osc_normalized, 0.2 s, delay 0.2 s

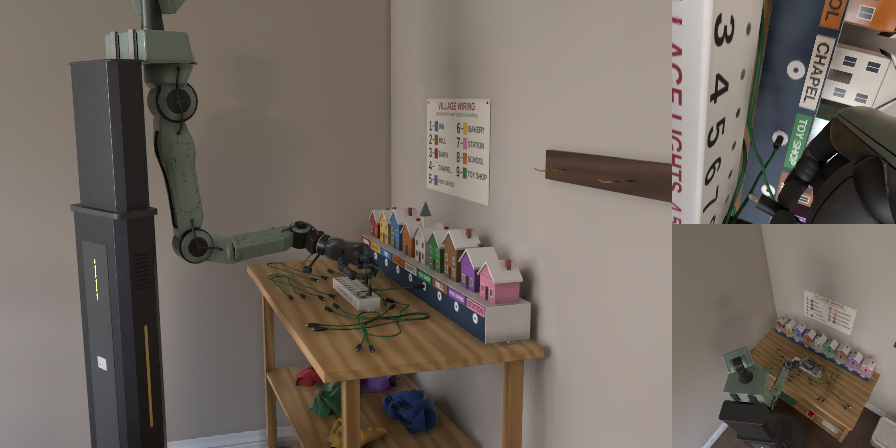R 499 -344 84, -28 -86 -42, 94 -33 6, 0, tips 23 42 128, 25 65 131, 8 54 76, -13 52 67. Base. Camera -1096 -1793 613, 70 69 -17, 70 -71 -2

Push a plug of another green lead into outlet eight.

[0.000, 0.000, 0.000, 0.000, 0.000, 0.000, 1.00, -0.005, -0.037, 0.031, -0.009, 0.031, 0.031, 0.000, 0.000, 0.000, 0.000, 0.000, 0.000, 0.000, 0.000, 0.000]
